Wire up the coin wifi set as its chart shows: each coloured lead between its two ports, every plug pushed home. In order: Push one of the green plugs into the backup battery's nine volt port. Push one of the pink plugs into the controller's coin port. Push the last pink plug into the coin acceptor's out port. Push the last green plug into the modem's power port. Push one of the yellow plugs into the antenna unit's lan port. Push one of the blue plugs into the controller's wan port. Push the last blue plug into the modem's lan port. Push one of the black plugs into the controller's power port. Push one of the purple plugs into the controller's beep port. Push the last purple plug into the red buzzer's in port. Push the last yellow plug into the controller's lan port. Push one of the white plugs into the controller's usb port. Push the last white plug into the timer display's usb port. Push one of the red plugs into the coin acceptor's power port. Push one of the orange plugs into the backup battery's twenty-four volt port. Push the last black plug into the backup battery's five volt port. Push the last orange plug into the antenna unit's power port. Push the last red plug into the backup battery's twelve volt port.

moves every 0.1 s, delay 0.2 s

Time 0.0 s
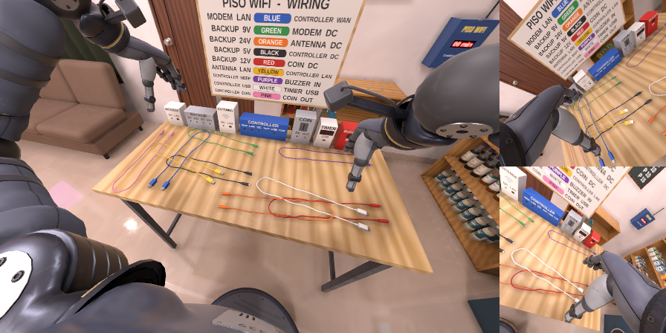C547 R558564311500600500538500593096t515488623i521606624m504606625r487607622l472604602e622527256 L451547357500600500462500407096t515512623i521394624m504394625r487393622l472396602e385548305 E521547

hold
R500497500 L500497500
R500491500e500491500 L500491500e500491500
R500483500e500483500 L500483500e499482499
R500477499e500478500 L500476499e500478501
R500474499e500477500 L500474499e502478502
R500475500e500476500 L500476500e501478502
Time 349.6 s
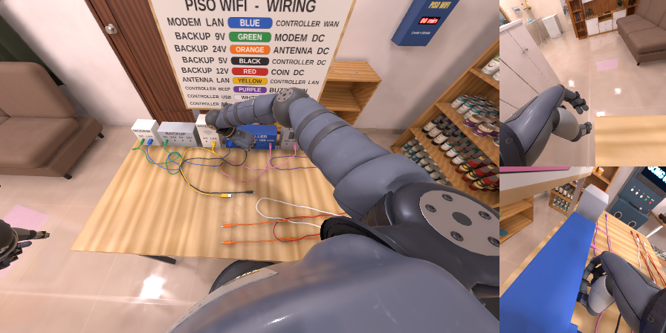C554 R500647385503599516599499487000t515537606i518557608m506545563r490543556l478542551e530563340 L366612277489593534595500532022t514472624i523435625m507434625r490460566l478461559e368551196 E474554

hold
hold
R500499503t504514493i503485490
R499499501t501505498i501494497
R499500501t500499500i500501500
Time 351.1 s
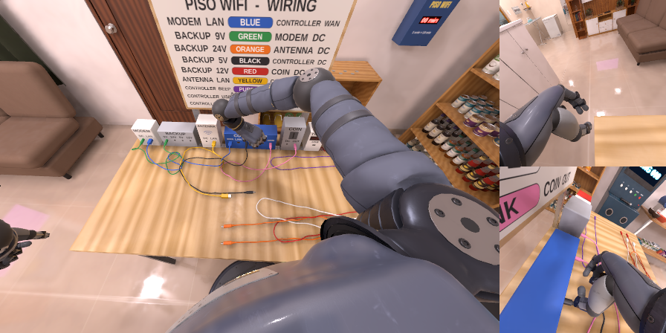C554 R514635379504599517596501472011t517529607i517566608m506543573r490541563l478540557e546552343 L366612277489593534595500532022t514472624i523435625m507434625r490460566l478461559e368551195 E474554

R551500490500518500500
R552501491499518500500r500499501l501500501
R552501491499518500500r500499501
R551501492499518500500r500499501
R551500493500518500500
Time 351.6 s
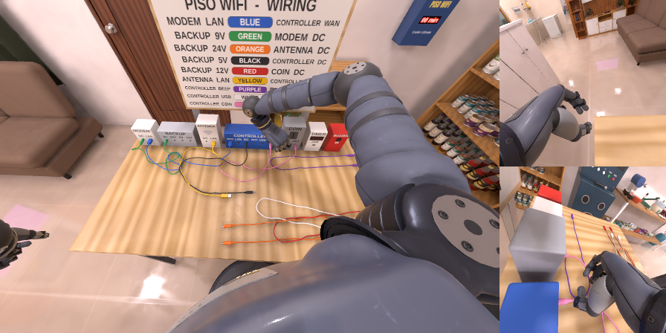C554 R538635374509599514583501445011t517529607i517566608m506543574r490541565l479539559e565550342 L366612277489593534595500532022t514472624i523435625m507434625r490460566l478461559e368551195 E474554

R552500493500517500500
R552500492500518500500
R552500492499518499500
R551500493499518499500e531498484
R551501493500517500500e530499483
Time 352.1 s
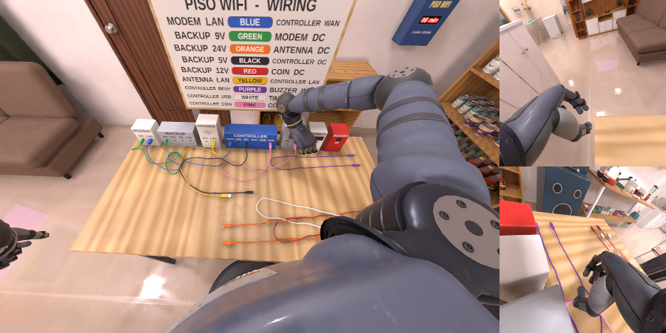C554 R565635369512599511561501421011t517529607i517566608m506543574r490540566l479539559e587550335 L366612277489593534595500532022t514472624i523435625m507434625r490460566l478461559e368551195 E474554

R551500493500517500500e529500482
R552500492500518500500e526502482
R552500493500518500500
R551503493500517500500
R549506493500517500500
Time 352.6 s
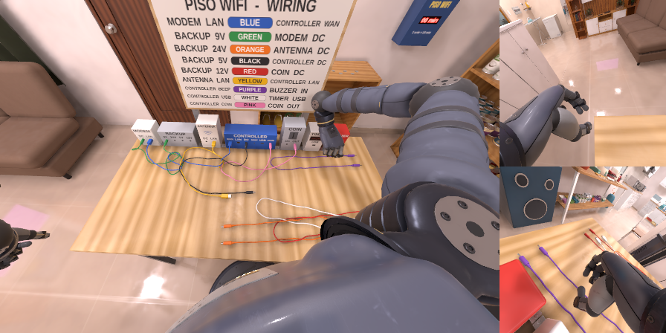C554 R593636365515599506532501405011t517529607i517566608m506543574r490540566l479539559e602551325 L366612277489593534595500532022t514472624i523435625m507434625r490460566l478461559e368551195 E474554

R543513494500515500500
R536520495500512499500
R525520496500508499500
R515515497500505500500
R506508498
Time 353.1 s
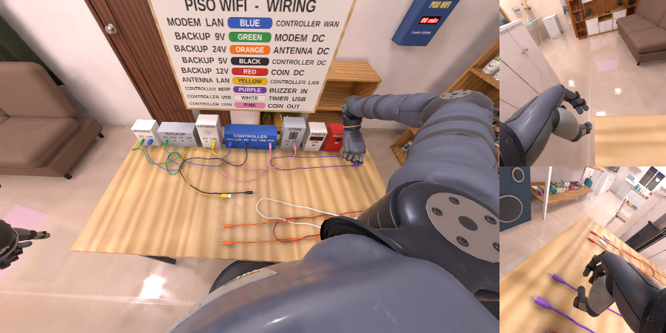C554 R616643361516599501506500400011t517529607i517566608m506543574r490540566l479539559e608554320 L366612277489593534595500532022t514472624i523435625m507434625r490460566l478461559e368551195 E474554

hold
R500500500
hold
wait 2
R505506501500501499500
R511512501
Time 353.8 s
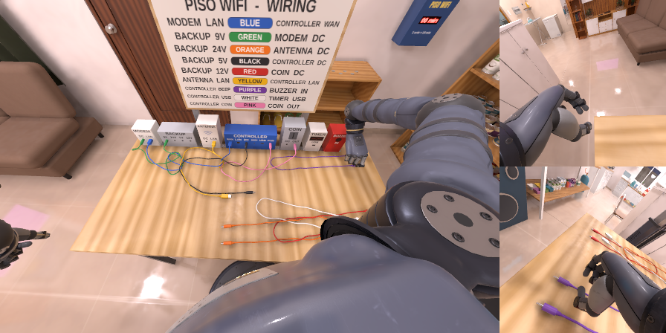C554 R618646360516599501503500400011t517529607i517566608m506543574r490540566l479539559e608556320 L366612277489593534595500532022t514472624i523435625m507434625r490460566l478461559e368551195 E474554

R514517501500502499500
R514519502
R508518501
R503515500
R500511500
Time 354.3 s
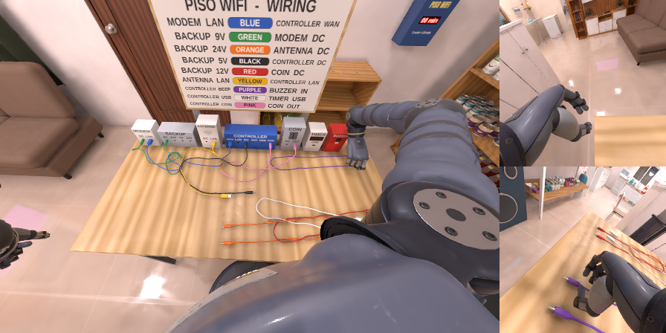C554 R624653361517598500501500400011t517529607i517566608m506543574r490540566l479539559e603562323 L366612277489593534595500532022t514472624i523435625m507434625r490460566l478461559e368551195 E474554

R500510500
R500508501
hold
hold
hold
